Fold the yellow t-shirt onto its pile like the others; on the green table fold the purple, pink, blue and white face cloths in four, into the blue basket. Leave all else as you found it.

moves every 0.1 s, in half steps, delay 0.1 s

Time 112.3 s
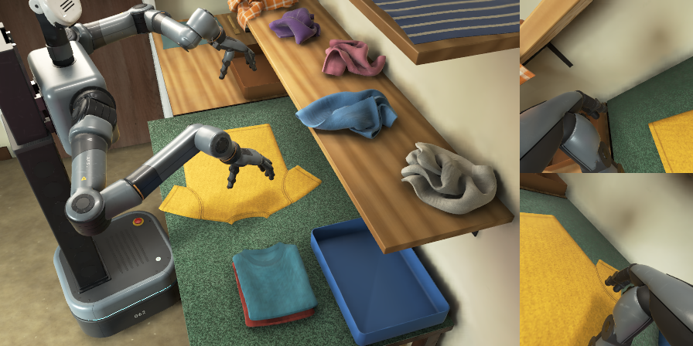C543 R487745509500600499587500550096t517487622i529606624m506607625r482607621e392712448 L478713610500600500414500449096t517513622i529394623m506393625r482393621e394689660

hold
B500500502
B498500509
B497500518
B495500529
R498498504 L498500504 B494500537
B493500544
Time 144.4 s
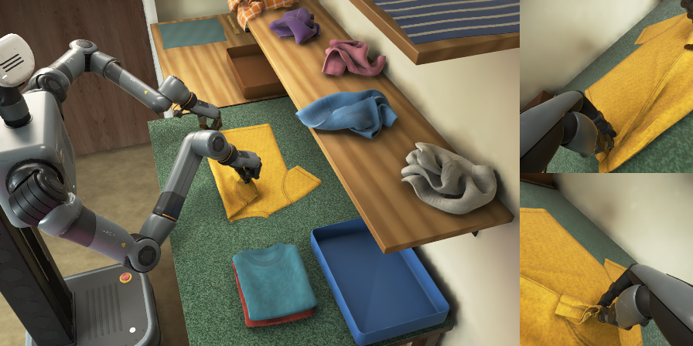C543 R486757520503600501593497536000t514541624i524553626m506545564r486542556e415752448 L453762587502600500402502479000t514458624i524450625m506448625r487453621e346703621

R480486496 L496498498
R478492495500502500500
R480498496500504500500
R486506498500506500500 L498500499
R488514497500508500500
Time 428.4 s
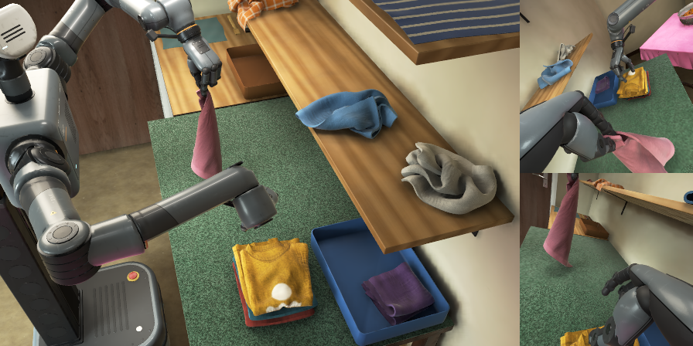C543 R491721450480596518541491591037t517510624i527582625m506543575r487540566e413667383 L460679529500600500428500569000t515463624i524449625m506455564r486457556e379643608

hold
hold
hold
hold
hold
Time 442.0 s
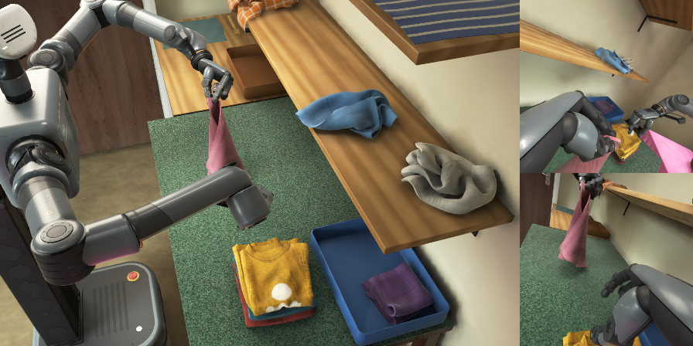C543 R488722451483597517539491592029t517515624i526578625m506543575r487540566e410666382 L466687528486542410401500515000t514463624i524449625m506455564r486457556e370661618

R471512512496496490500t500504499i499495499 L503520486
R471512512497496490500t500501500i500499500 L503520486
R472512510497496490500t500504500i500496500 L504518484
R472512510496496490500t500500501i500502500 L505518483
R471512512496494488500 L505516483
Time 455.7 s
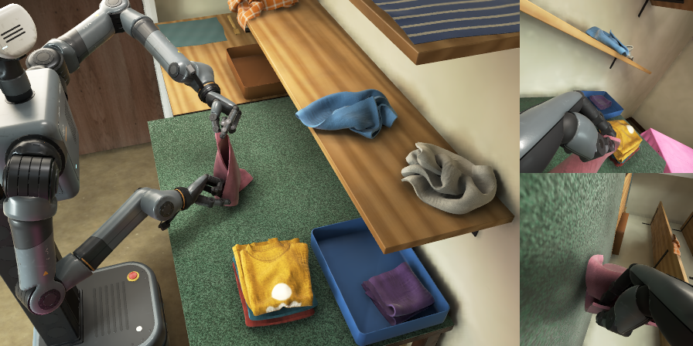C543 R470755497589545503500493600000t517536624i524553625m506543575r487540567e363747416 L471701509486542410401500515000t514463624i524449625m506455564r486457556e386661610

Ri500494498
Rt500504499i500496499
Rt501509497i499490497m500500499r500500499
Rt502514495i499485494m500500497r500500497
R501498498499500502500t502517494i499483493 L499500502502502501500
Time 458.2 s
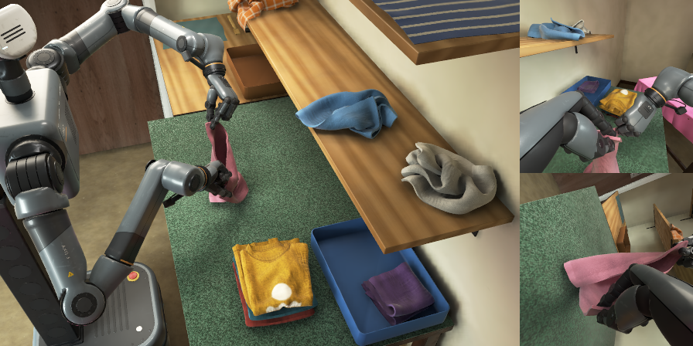C543 R473736487557582508491497600000t516538624i524551625m506545564r486543557e396733400 L464701520467581452419501558000t514463624i524450625m506455564r486457556e388662609

R502470496498496516500 L491496511513516490500
R502468496498496516500 L490496513511516489500
R503468499496498516500 L490496513510514487500
R500468500496498516500 L490496513510514487500
R501466498496496516500 L490496513510516487500
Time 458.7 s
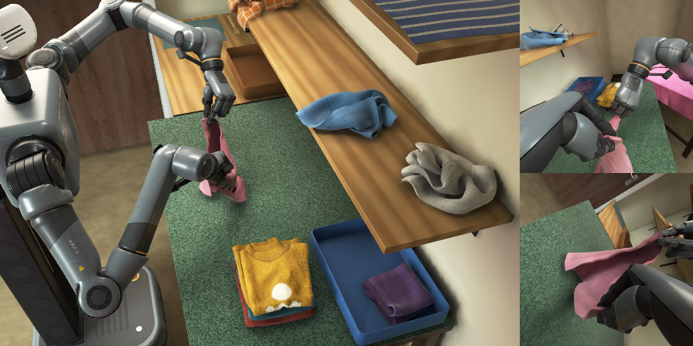C543 R473728486544590507488498599000t516538624i524551625m506545564r486543557e407728401 L462700524471589466428503569000t514463624i524450625m506455564r486457556e387659609

R501464498497496518500 L490496513510516487500
R499462497497498518500 L490494513510516487500
R498462499496498516500 L490494513510516487500
R498462499496496516500 L490494513510514487500
R498460499496496516500 L490492515510514487500
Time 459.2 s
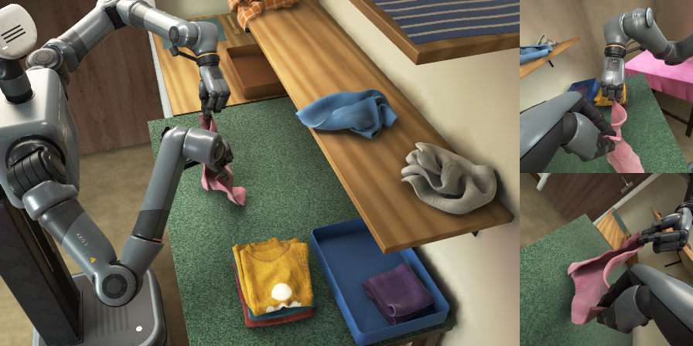C543 R472718486529596505486499599000t516538624i524551625m506545564r486543557e418722404 L460699528479595479440504580000t514463624i524450625m506455564r486457556e385659610

R499458497496498516500 L490492515510516487500
R497458497496498516500 L488492513510516487500
R496458498498496516500 L490494513510516487500
R498458499498496516500e529464508 L490494513510514487500
R498460499497498514500e525456497 L490494513509514489500
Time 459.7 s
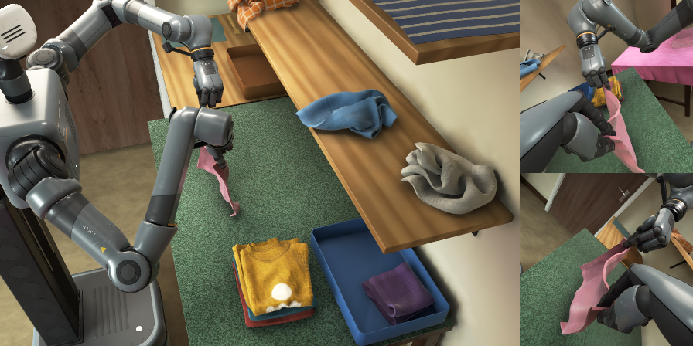C543 R471706485513599503483499598000t516538624i524551625m506545564r486543557e427714408 L457697533489599491453503588000t514463624i524450625m506455564r486457556e382658612

R496466498497498512500e519460495 L491492511508512490500
R496470498497498512500e517462496 L492494510508510490500
R498474499498498510500e513464495 L493496508506508491500
R500478500499500508500e510470496 L495496507505508493500
R500482500 L497496507504506495500
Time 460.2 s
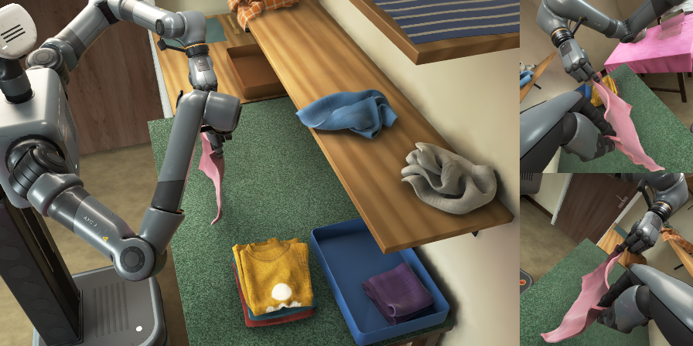C543 R470698485503600501481500598000t516538624i524551625m506545564r486543557e433703407 L455696536498600498462501592000t514463624i524450625m506455564r486457556e380656613

R498486499498498504500
L497498501501502498500
R500498500500500500500
R500500500
hold
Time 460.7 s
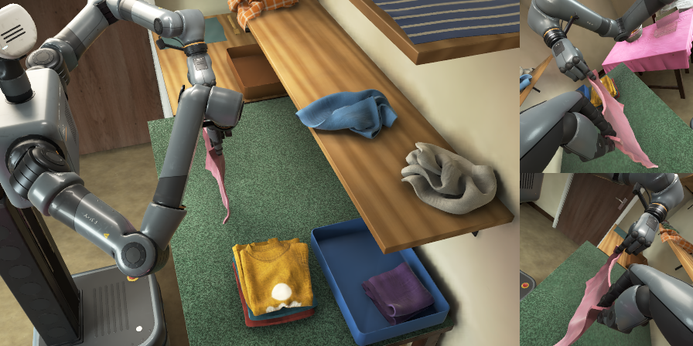C543 R470695485500600500480500598000t516538624i524551625m506545564r486543557e434700407 L455695536500600500464500593000t514463624i524450625m506455564r486457556e379656613

L500500500
hold
hold
hold
hold
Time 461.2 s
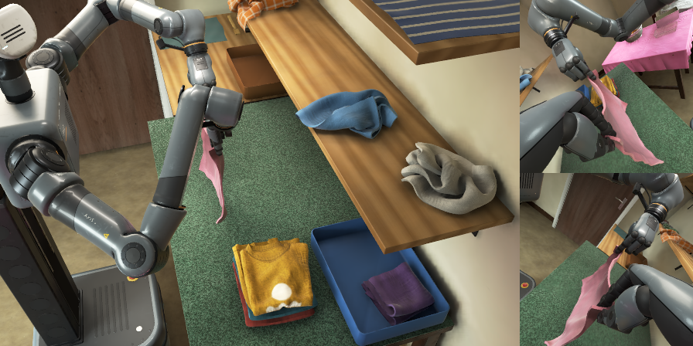C543 R470695485500600500480500598000t516538624i524551625m506545564r486543557e434700407 L455695537500600500464500593000t514463624i524450625m506455564r486457556e379656613

hold
hold
hold
hold
hold
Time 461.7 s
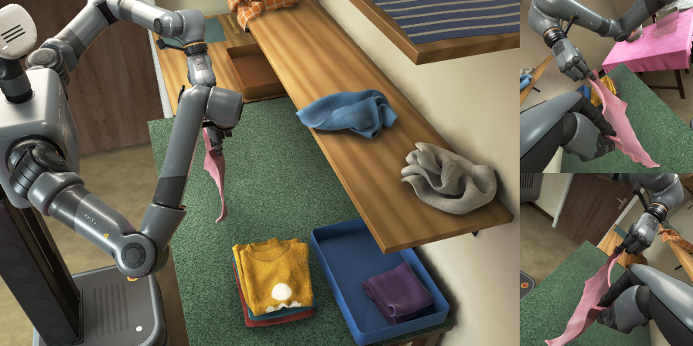C543 R470695485500600500480500598000t516538624i524551625m506545564r486543557e434700407 L455695536500600500464500593000t514463624i524450625m506455564r486457556e379656613

hold
hold
hold
hold
hold
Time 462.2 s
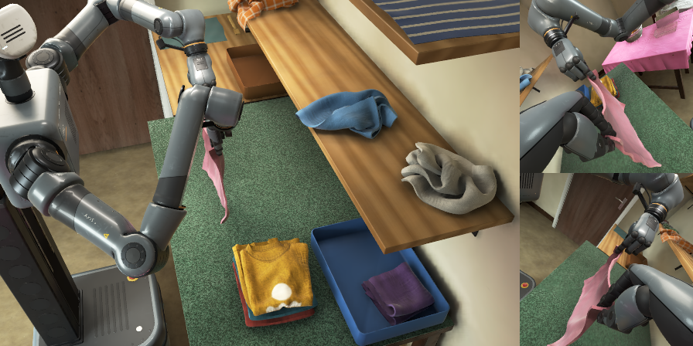C543 R470695485500600500480500598000t516538624i524551625m506545564r486543557e434700407 L455695536500600500464500593000t514463624i524450625m506455564r486457556e379656613

hold
hold
hold
hold
hold
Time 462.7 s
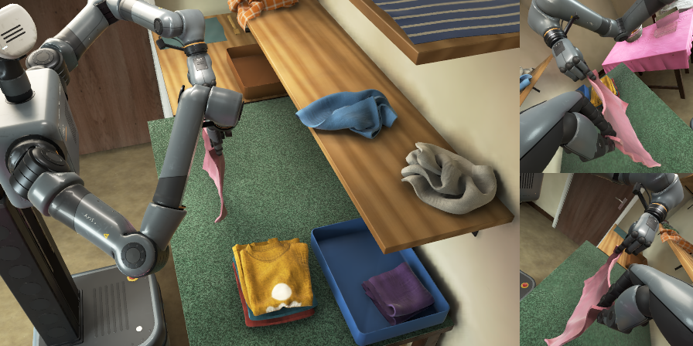C543 R470695485500600500480500598000t516538624i524551625m506545564r486543557e434700407 L455695536500600500464500593000t514463624i524450625m506455564r486457556e379656613

hold
hold
hold
hold
hold
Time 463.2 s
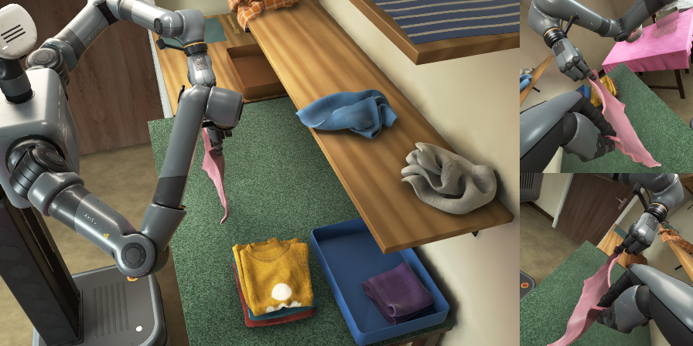C543 R470695485500600500480500598000t516538624i524551625m506545564r486543557e434700407 L455695536500600500464500593000t514463624i524450625m506455564r486457556e379656613

hold
hold
hold
hold
hold
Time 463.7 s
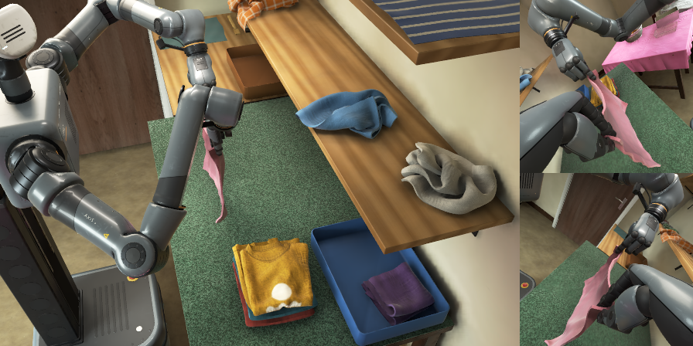C543 R470695485500600500480500598000t516538624i524551625m506545564r486543557e434700407 L455695536500600500464500593000t514463624i524450625m506455564r486457556e379656613

hold
hold
hold
hold
hold
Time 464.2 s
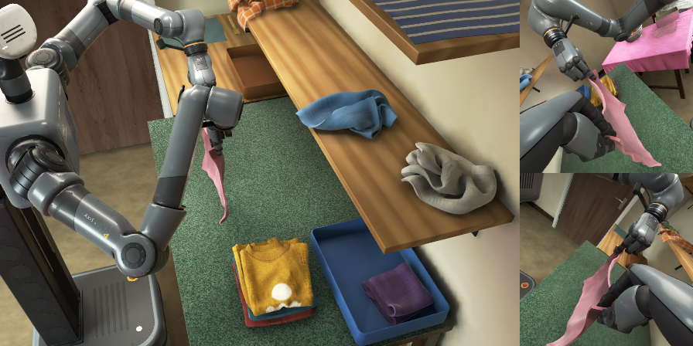C543 R470695485500600500480500598000t516538624i524551625m506545564r486543557e434700407 L455695536500600500464500593000t514463624i524450625m506455564r486457556e379656613

hold
hold
hold
hold
R500500500
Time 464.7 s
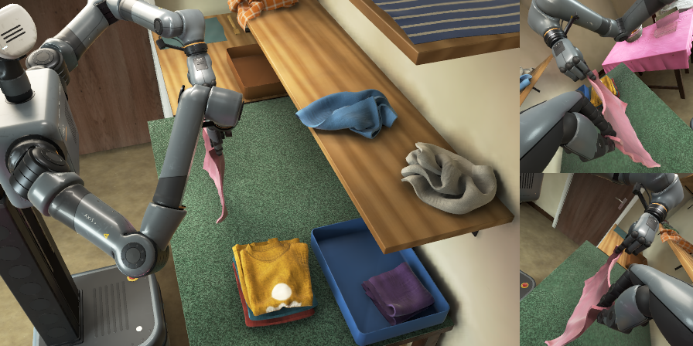C543 R470695485500600500480500598000t516538624i524551625m506545564r486543557e434700407 L455695536500600500464500593000t514463624i524450625m506455564r486457556e379656613

R500504500 L500504500
R502510501 L502510501
R504518500 L503518503
R506522500 L505524504e500502500
R508528501 L507528503
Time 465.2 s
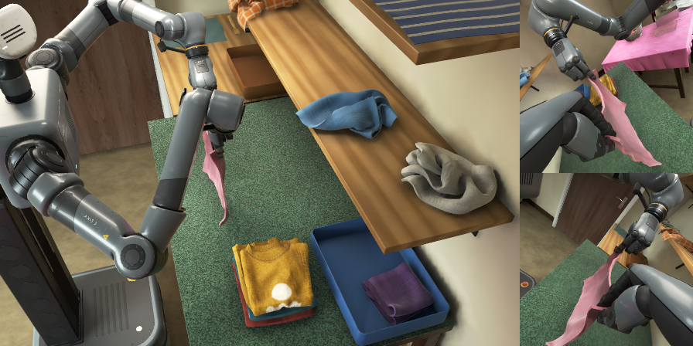C543 R471698485501600500481500598000t516538624i524551625m506545564r486543557e433701407 L456698537500600500464500593000t514463624i524450625m506455564r486457556e379657614

R510532502 L509530504
R514534503 L513536505
R517536505501500498500 L519538508501500498500
R523538507 L521536506502500496500
R525534508502500496500 L524534505
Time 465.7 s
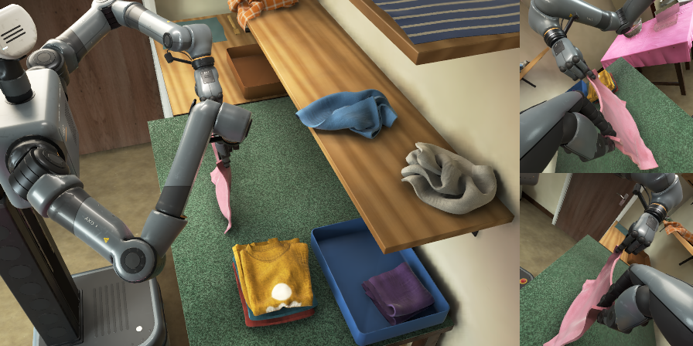C543 R475708486501600500480500598000t516538624i524551625m506545564r486543557e432705407 L459708538501600500464500593000t514463624i524450625m506455564r486457556e381660613

R527532507 L527532507502500496500
R527530507500500496500 L529532509502500496500
R529530509500500496500 L529530508502500496500
R530530510502500496500 L531528508502500496500e516508492
R530528510502500496500 L531530508500500496500
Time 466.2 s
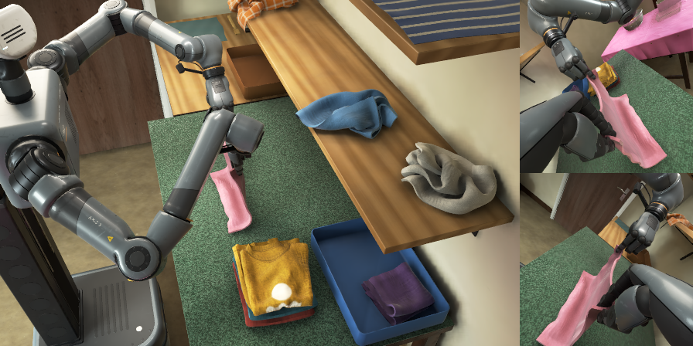C543 R483717488504600500480500598000t516538624i524551625m506545564r486543557e432708410 L467717540504600502464500593000t514463624i524450625m506455564r486457556e385665612

R531526508502500496500 L531528508500500496500
R530528510502500496500 L529530509502500496500
R530530510500500496500 L529528508502500496500
R529530508500500494500 L529530508502500496500
R529528508 L529530508502500494500
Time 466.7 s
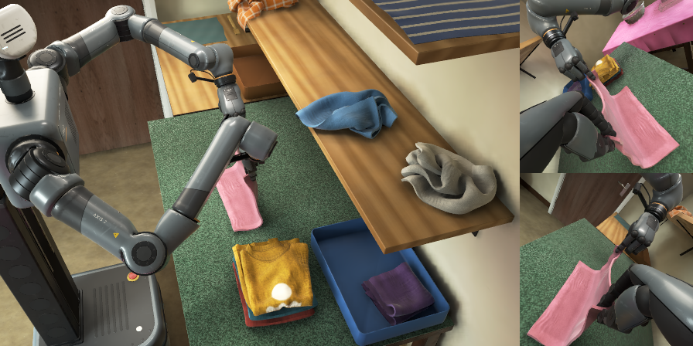C543 R492725491507600501480501598000t516538624i524551625m506545564r486543557e434709414 L476725543507600502465500593000t514463624i524450625m506455564r486457556e390669609

R529528509502500494500 L529530508502500494500
R529530509 L529530508502500494500
R529530509502502494500 L529530509502498494500
R530528510500502494500 L529528509502498496500e516508487
R529528509500500496500 L531528508502500494500
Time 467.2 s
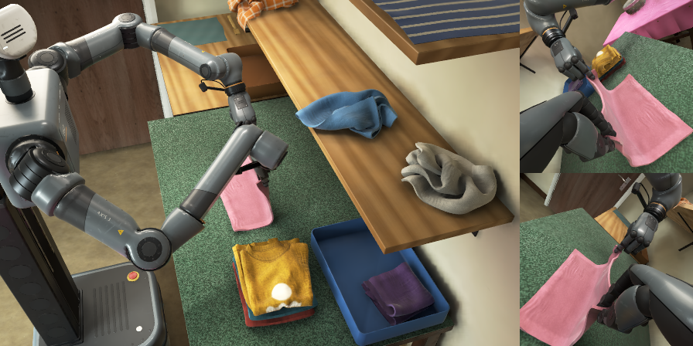C543 R500733493512599503481500598000t516538624i524551625m506545564r486543557e435711418 L484734546511599504464500593000t514463624i524450625m506455564r486457556e394674606

R529528508502500494500 L532526507
R529526509502500494500 L527528507502500496500
R525524508500500496500 L525524508502500494500
R521518506500500496500 L519520506
R517516505 L516516504502500496500
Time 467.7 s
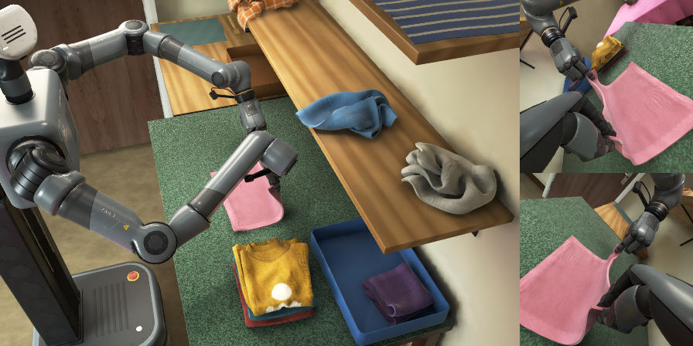C543 R508741495516599503481500598000t516538624i524551625m506545564r486543557e437711423 L492741548515599506464500593000t514463624i524450625m506455564r486457556e399678602

R514512503501500498500 L514512503
R509508504501500498500 L509508504
hold
R500500500501500498500 L502500501
hold
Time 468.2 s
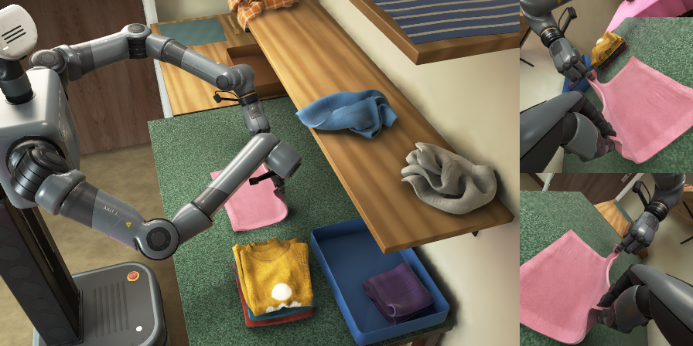C543 R511743496517598503481500598000t516538624i524551625m506545564r486543557e438711425 L495743549516599506464500593000t514463624i524450625m506455564r486457556e400680601

hold
hold
hold
R494496498 L494496498501500498500
R489494495499500497500 L487494495502500496500
R483492493499498493500 L481492492504500495500
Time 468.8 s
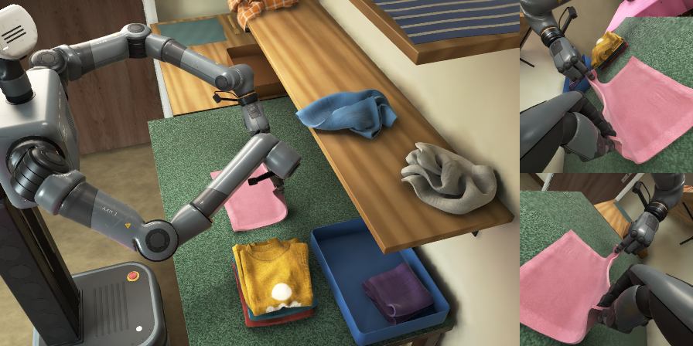C543 R510743496518598503481500598000t516538624i524551625m506545564r486543557e437712425 L494743548517598507464500593000t514463624i524450625m506455564r486457556e400680601

R478492491499498491500 L478490491505498493500
R473492487500498489500 L472490489506498490500
R470494488501498487500 L467494486508498490500e476476521
R469498487499498487500 L467498486508500490500e477478519
R469502487498498488500 L467502486508500490500e481486516
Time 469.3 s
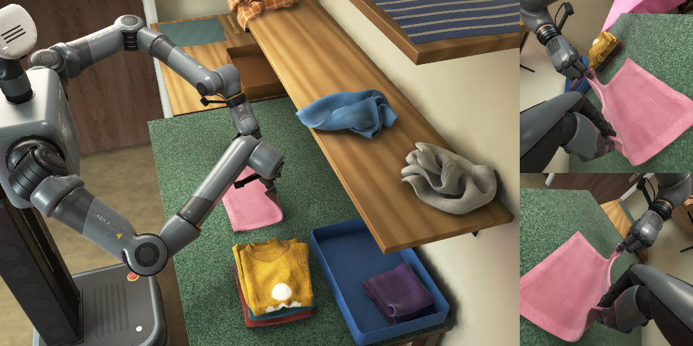C543 R504741493528596503479503598000t516538624i524551625m506545564r486543557e432714417 L487741545524596513463497593000t514463624i524450625m506455564r486457556e395675606

R471508486498498488500 L467510486508500490500e484494513
R470514488499498487500 L469514487509500489500
R470520488499498487500 L469520485509500489500
R471524486499498487500 L469524487508500490500
R473524487499498487500 L469524487508500490500
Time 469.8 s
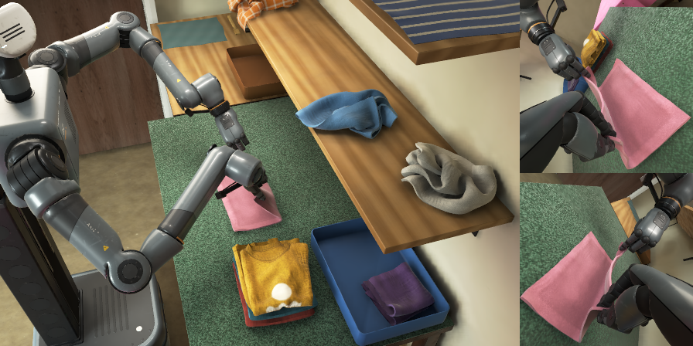C543 R496744489540592502478507597000t516538624i524551625m506545564r486543557e424718408 L479744542534592521462493592000t514462624i524450625m506455564r486457556e390674610

R472526489498498488500 L469524487508500490500
R472526489496498488500 L469524487508500490500
R472524489497498486500 L470524488511500489500
R470526488499498487500 L470524488511500489500
R470526488499496487500 L470524488510500491500
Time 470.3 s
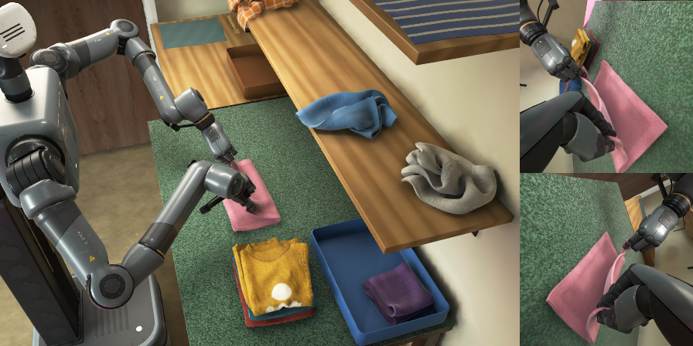C543 R488751486551586501477512597000t516538624i524551625m506545564r486543557e414721401 L471751539542586529461488591000t514462624i524450625m506455564r486457556e387682612

R472526489499496487500 L470526488508500490500
R474526489498498488500 L472526489508502490500
R478524491498498488500 L474522489507502492500
R481520492497498490500 L480518492507500494500e499518497
R485516494499498493500 L485514494506500496500e501512498
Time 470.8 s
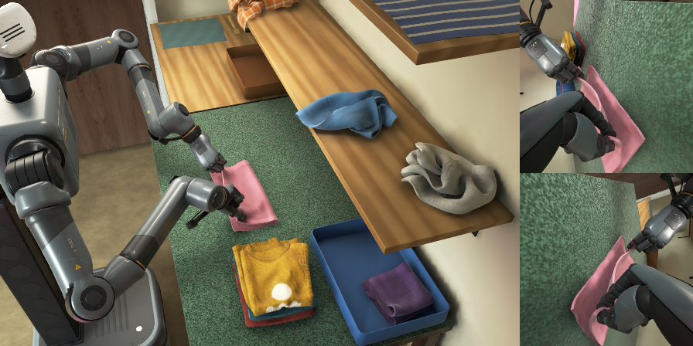C543 R481758483561579502476516596000t516538624i524551625m506545564r486543557e404724395 L463757536549580535460484590000t514462624i524450625m506455564r486457556e384690612

R490512498 L489510495503500497500e498510499
R494506498499500497500
L498502499501500498500
R500500500500500500500
hold
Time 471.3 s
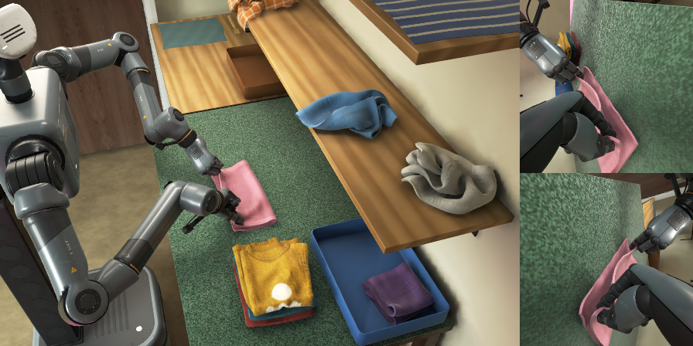C543 R480760482564577501476518595000t516538624i524551625m506545564r486543557e400725394 L461759535551578537460483590000t514462624i524450625m506455564r486457556e384693612

hold
R499500497t502509497i499492497m500500502r500499502 L498500504t504491497i499507497m500501502r500501502
R500502496t502497499i501505500m500499507r500499505 L498502506t504503499i501493500m500500506r500501505
R500502494t501488499i501516500m500499507r500497507 L498502506t503511500i501482502m500501510r500502509
R501502492t502487500i502519501m500500506r500498507 L497502507t504512500i502482500m500500509r500501508
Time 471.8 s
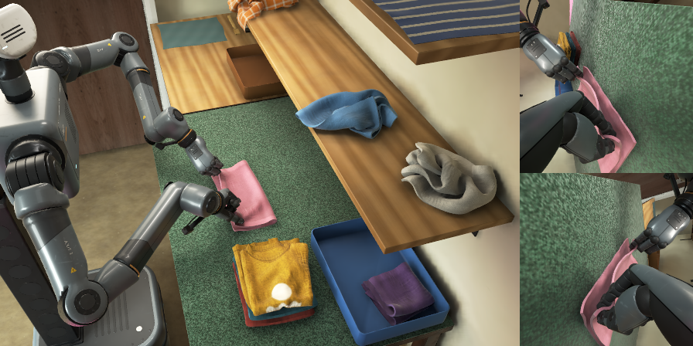C543 R480760482563577502476518595000t515537623i524553625m506544568r487542560e400725393 L461759536551578537460483590000t514464623i524447625m506456568r487459559e383693612

R501502492t501489500i501514499m500500506r500499505 L495502507i501486499
R499502493t500496500i500504499r500500503 L495502507t500504500i500496499m500500502
R494500493 L492502503r500500501
R489500491 L487500501i500501500
R487500490 L482500501
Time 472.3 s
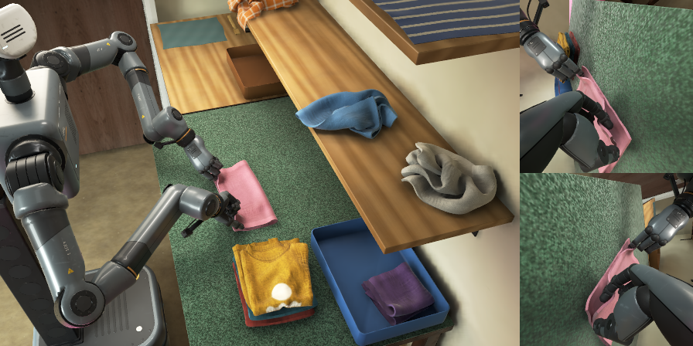C543 R479760480563577502476518595014t517525623i525568625m506544575r487540566e399724392 L460760537551578537460483590014t517475623i525432625m506456575r487459566e381693613

R487500490 L482500501
R487500490 L485500500
R487500490 L485498500
R483494489 L478494500
R479490487 L474490500
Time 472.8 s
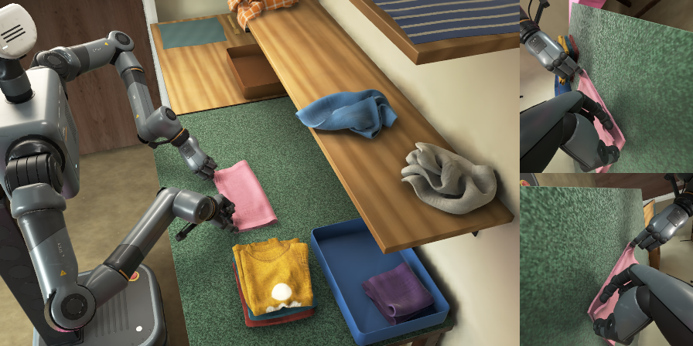C543 R475760477563577502476518595014t517525623i525568624m506544575r487540566e395722389 L455760537551577537460483590014t517475623i525433625m506456575r487459567e378693614

R477488486 L474488500
R477488486 L477488499
R486494492 L485492500
R496498498
hold
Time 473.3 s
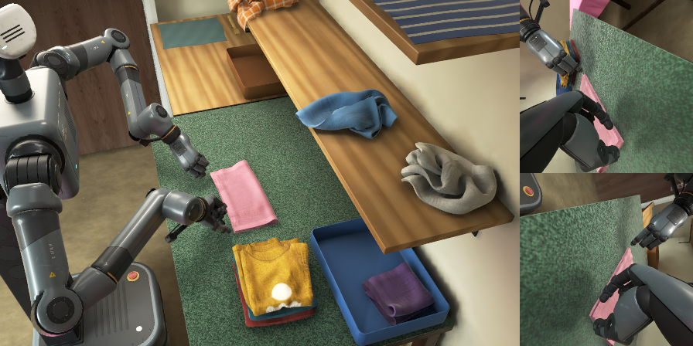C543 R470758474563577502476518595014t517525623i525568624m506544575r487540566e390719385 L449757537551577537460483590014t517475623i525433625m506456575r487459567e375692616

hold
R497496497501502503500t500496500i500504500 L502496501497500503500t500503500i500497500
R490490492502504505500t500492500i501508500 L506492502493498506500t500509500i501491500
R486482488501506509500 L511486505493498508500t500508500i501492500
R483478484502508512500 L517482507489496511500
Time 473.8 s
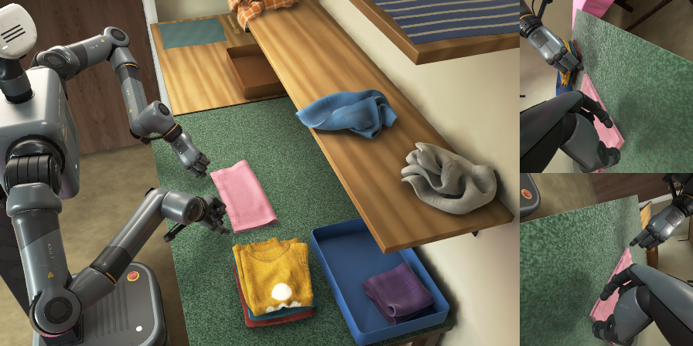C543 R469756473561579501477516596021t517520623i526573625m506544575r487540566e390719385 L450756538548580535460485590022t517480624i526427625m506456575r487459567e375690617

R482476480503510514500 L520482508486496514500
R482472475504512517500 L523484507484496513500
R486472471503512519500e489488489 L523486507483494515500
R489474469501512518500 L522490509483494515500
R493476469502510516500 L524494510483496515500
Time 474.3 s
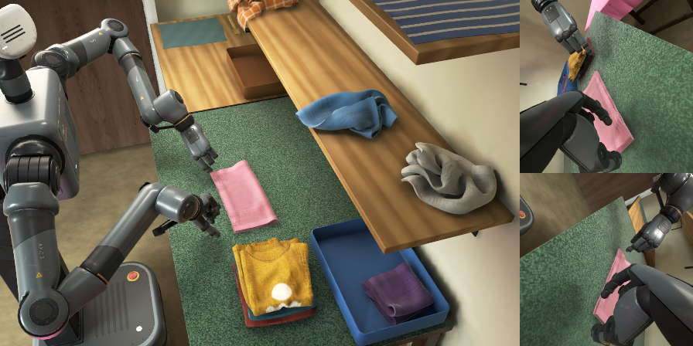C543 R464749466549587498485511598026t517517623i526576625m506544575r487540566e387715381 L455752539536590525457492590026t517483623i526424625m506456575r487459567e376683617

R496476466504510517500 L525496508483498515500e512472496
R501476461503510519500e494496498 L525500508485498516500e518472492
R504478458503510519500e496488494 L527502509485496516500
R507478455504510517500 L527506507483496515500
R507478451504508517500 L527508507483498515500
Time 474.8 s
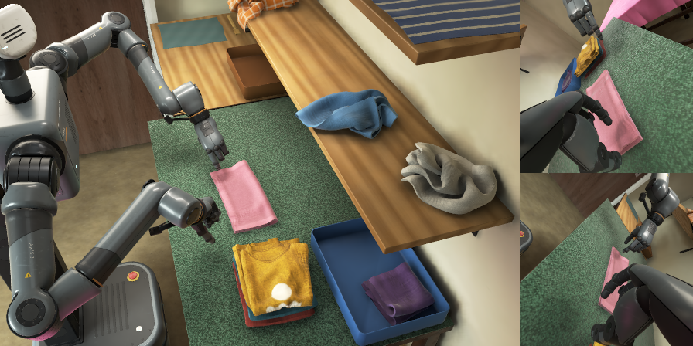C543 R463743456534594497494505600026t517517623i526576625m506544575r487540566e385712379 L462752541522597511455500589026t517483623i526424625m506456575r487459567e380677616

R508478447503508519500 L527510507485498516500
R513482447503508519500 L527512507485498516500
R514484450503508514500 L527514507485498516500
R512486455504506512500 L524514505486496514500
R509490467503504510500 L516510504490498509500
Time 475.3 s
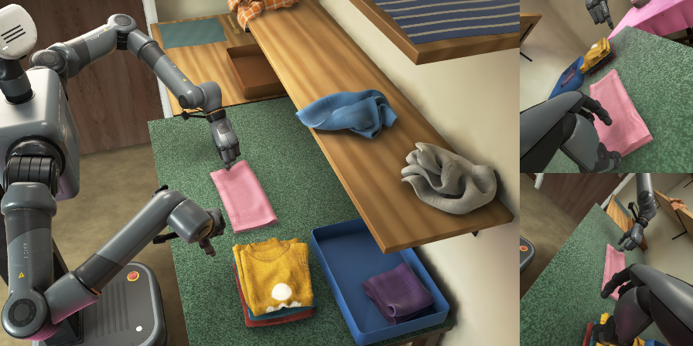C543 R466738442519598499501501600026t517517623i526576625m506544575r487540566e384710378 L470756543508600497453507588026t517483623i526424625m506456575r487459567e386677612

R507492477500504506500 L512508503493500506500
R505496489498502504500
hold
R500500500
hold
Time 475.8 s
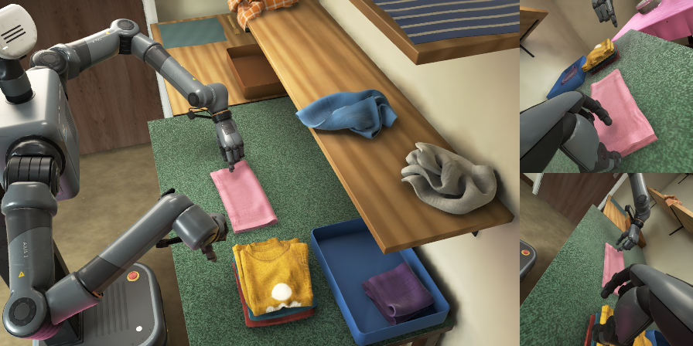C543 R467736438514599499503500600026t517517623i526576625m506544575r487540566e385709378 L471757543504600492452509587026t517483623i526424625m506456575r487459567e388681611

L500500500
L502504501
L502510501498498499500
L500514500
L499518502498500499500e503504497
L499518502496500498500
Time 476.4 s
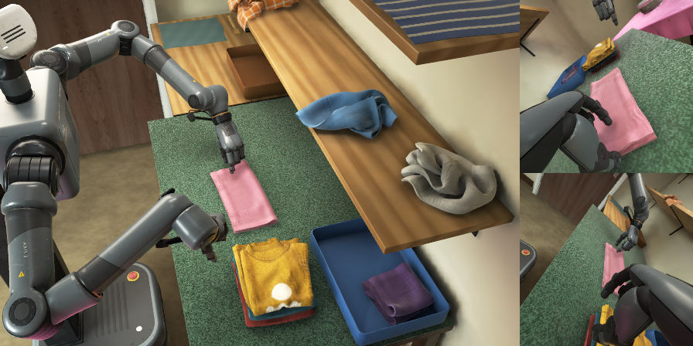C543 R467736438514599499503500600026t517517623i526576625m506544575r487540566e385709378 L472759543505600492451510587026t517483623i526424625m506456575r487459567e388682611

L502516501496500498500
L502514501
L500510500
L500506500498500499500
L500502500
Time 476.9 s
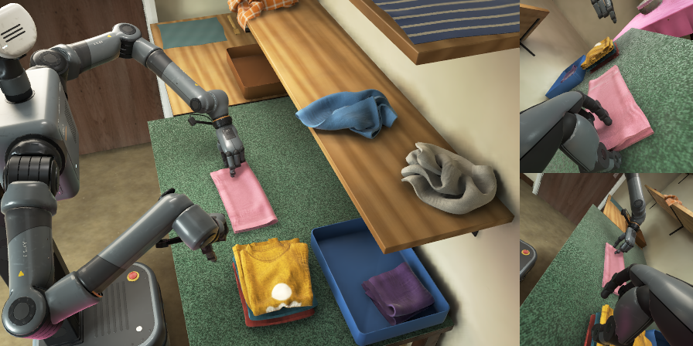C543 R467736438514599499503500600026t517517623i526576625m506544575r487540566e385708378 L472763543506599490451512587026t517483623i526424625m506456575r487459567e388684610

hold
hold
L500502500
L500504500
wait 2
L502504496504500502500t500495500i499504500
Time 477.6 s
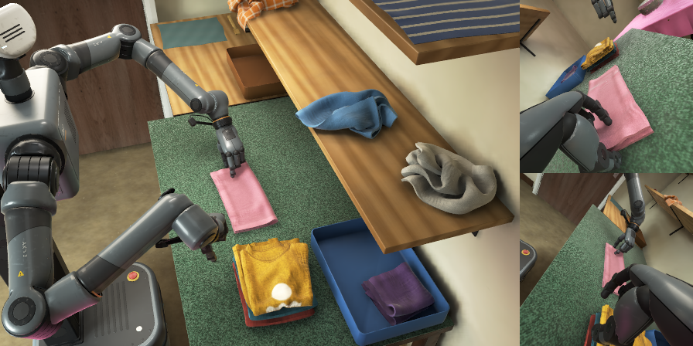C543 R467736438514599499503500600026t517517623i526576625m506544575r487540566e385708378 L472764543506599489451512587026t517483623i526424625m506456575r487459567e388685610

L502502494507500503500
L503502493i499504500
L503502493t500496500i499504500
L502502494t500496500i500504500
L504500495t500496500i500504500
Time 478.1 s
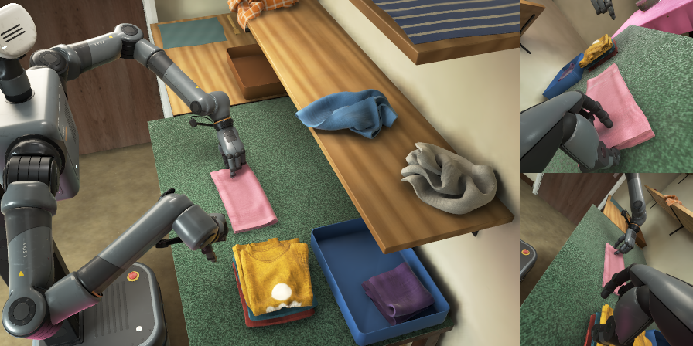C543 R467736438514599499503500600026t517517623i526576625m506544575r487540566e385708378 L473764542504600492451509587019t517478624i526430625m506456575r487459567e390684609

L504500495t500496500i499504500
L504502495t500496500i500504500
L504502495t500496500i500504500
L503502497t500495500i500504500
L503502499t500495500
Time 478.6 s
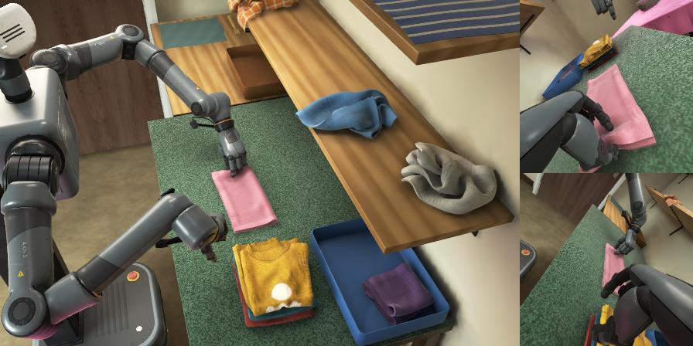C543 R467736438514599499503500600026t517517623i526576625m506544575r487540566e385708378 L473764540504600492451509587010t517473624i525437624m506456575r487459567e391684608

Lt500495500i499504501
Lt500494499
Lt500494500i499505500
Lt500494499i499508499
Lt500494500i499508499
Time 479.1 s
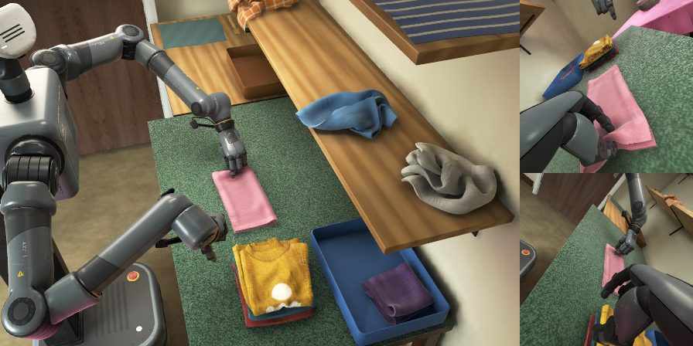C543 R467736438514599499503500600026t517517623i526576625m506544575r487540566e385708378 L474764540505600492451509587003t516468624i525440626m506456575r487459567e392684608

L499504502t501493499i500503499
hold
Lt501492499
hold
hold
